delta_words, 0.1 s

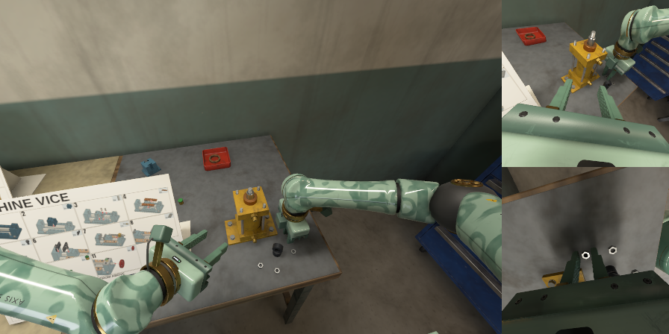R 116 606 332, 0 100 0, 23 0 -97, 21. L -86 447 228, 47 49 74, 84 0 -54, 48. Base. Head -13 44. Camera 620, 0 69 72, 100 0 0

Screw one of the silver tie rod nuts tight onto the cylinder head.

R right 0 close 14 L right 0 B500500500
